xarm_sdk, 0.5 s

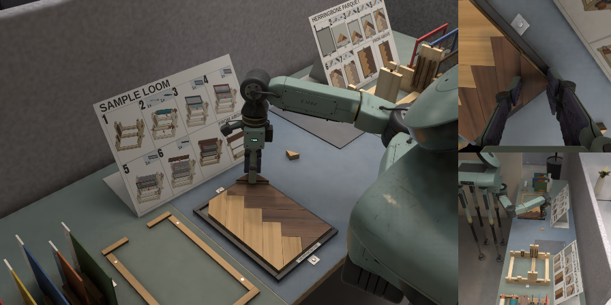R 670 -131 868, -9 9 -99, 70 -70 -13, 38. Base. Camera 16 565 1677, 58 -54 -62, -68 -73 0
arm.set_servo_cartesian([669.7, -131.0, 868.2, -172.6, 0.0, 44.8])
arm.set_gripper_position(272)
base.move(0.0, 0.0, 0.0)

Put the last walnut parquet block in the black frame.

arm.set_servo_cartesian([669.8, -131.0, 860.9, -172.6, 0.0, 44.8])
arm.set_gripper_position(201)
